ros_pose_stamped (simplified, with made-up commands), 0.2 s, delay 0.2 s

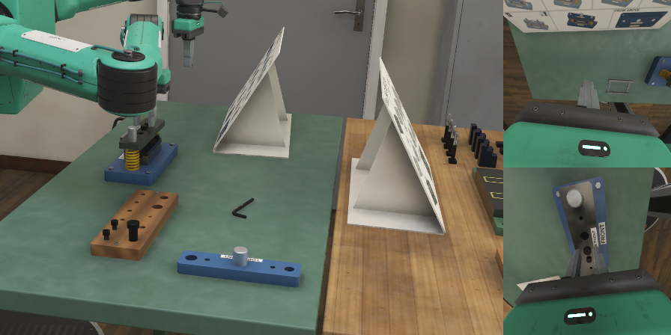R 402 -85 111, 0 1 -100, -99 17 0, 24. L 481 263 181, 0 0 -100, -29 -96 0, 0. Base. Camera 589 -1694 582, 4 94 -34, 100 -2 5
right_pose: {position: {x: 0.4020, y: -0.0851, z: 0.1115}, orientation: {x: -0.644, y: 0.765, z: 0.004, w: 0.003}}
right_gripper: {position: 0.0238}
left_pose: {position: {x: 0.4814, y: 0.2633, z: 0.1814}, orientation: {x: 0.989, y: -0.149, z: 0.000, w: 0.002}}
left_gripper: {position: 0.0000}
base: {forward: 0.0000, left: 0.0000, turn_left: 0.000}

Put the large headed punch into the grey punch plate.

right_pose: {position: {x: 0.4060, y: -0.1440, z: 0.1498}, orientation: {x: -0.644, y: 0.765, z: 0.003, w: 0.003}}
right_gripper: {position: 0.0349}
left_pose: {position: {x: 0.4813, y: 0.2638, z: 0.1814}, orientation: {x: 0.989, y: -0.149, z: 0.000, w: 0.001}}
